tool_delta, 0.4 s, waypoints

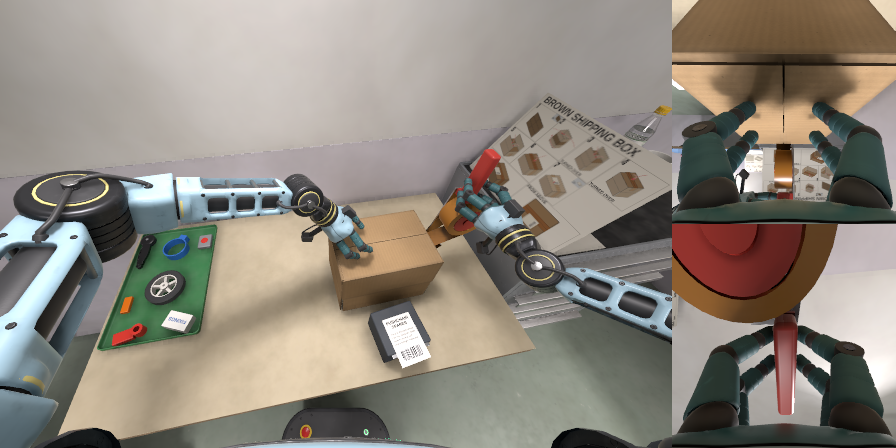R 315 385 434, -20 0 98, -98 -7 -20, 15, tips 18 -14 130, 19 17 131, -19 17 131, -19 -14 131. L 57 512 381, 56 82 12, -20 0 98, 58, tips 18 37 131, 19 -37 131, -19 -38 131, -19 38 131. Base. Head 0 50. Camera 730, 0 76 65, 100 0 0

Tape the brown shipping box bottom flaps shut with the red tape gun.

R497511501499501516485t500528484i500460473m500457470r500540471 L504500507500500500503t500501500i500498501m500499500r500501500 B500500500
